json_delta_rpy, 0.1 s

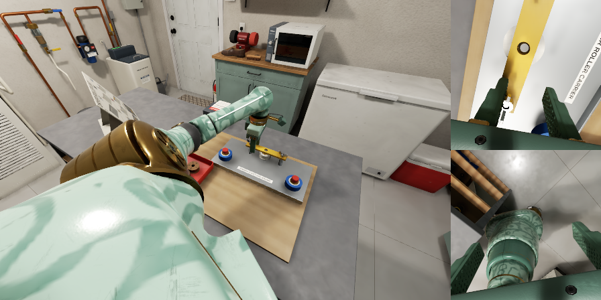R 374 -172 163, 0 0 -100, 0 -100 0, 110. L 443 528 83, 0 0 -100, -79 -62 0, 44. Base. Head 64 42. Camera 85 75 576, 32 66 -68, 90 -44 0

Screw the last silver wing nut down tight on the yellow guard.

{"left": {"position": {"x": -10.1, "y": -0.8, "z": -0.3}, "rotation": {"roll": -0.2, "pitch": -0.1, "yaw": 2.0}}}
